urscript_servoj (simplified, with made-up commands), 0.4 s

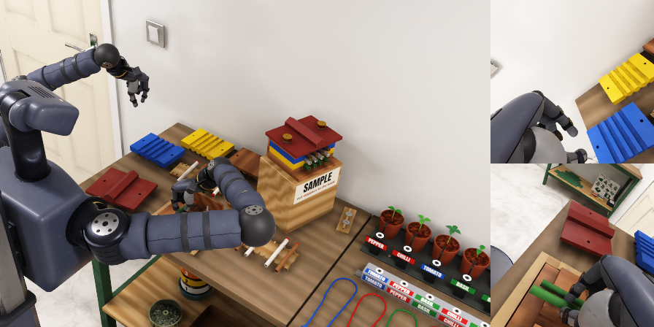R joints 105 56 -113 113 128 -54 -46, 407 -149 54, -17 1 -99, 1 100 0, 0, tips 16 37 124, 16 58 126, 7 45 64, -10 42 57, -22 42 52. L joints 93 39 -64 100 66 -98 53, 579 168 243, 0 0 -100, -100 0 0, 8, tips 15 -30 124, 15 -63 125, 6 -43 75, -10 -40 66, -22 -39 60. Torso joints 617. Base. Camera -501 -908 1153, 68 41 -61, 56 -83 7
right: servoj([1.8363, 0.9853, -1.9785, 1.9755, 2.2317, -0.9468, -0.8045])
right: rq_move(255)
right: set_thumb([0.016, 0.037, 0.124])
right: set_index([0.016, 0.058, 0.126])
right: set_middle([0.007, 0.045, 0.064])
right: set_ring([-0.010, 0.042, 0.057])
right: set_little([-0.022, 0.042, 0.052])
left: servoj([1.6319, 0.6848, -1.1105, 1.7508, 1.1445, -1.7047, 0.9329])
left: rq_move(233)
left: set_thumb([0.015, -0.030, 0.124])
left: set_index([0.015, -0.063, 0.125])
left: set_middle([0.006, -0.043, 0.075])
left: set_ring([-0.010, -0.040, 0.066])
left: set_little([-0.022, -0.039, 0.060])
set_torso([0.617])
set_base([0.000, 0.000, 0.0000])

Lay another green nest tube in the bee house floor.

right: servoj([1.8247, 0.9840, -1.9892, 1.9645, 2.2132, -0.9162, -0.7654])
right: set_thumb([0.017, 0.045, 0.122])
right: set_index([0.018, 0.049, 0.123])
right: set_middle([0.006, 0.045, 0.064])
right: set_ring([-0.010, 0.043, 0.057])
right: set_little([-0.021, 0.041, 0.053])
left: servoj([1.5728, 0.6272, -1.1110, 1.7318, 1.1600, -1.5878, 0.7844])
left: set_index([0.015, -0.064, 0.126])
left: set_middle([0.006, -0.044, 0.074])
left: set_little([-0.021, -0.039, 0.060])
set_base([0.000, 0.000, -0.0004])
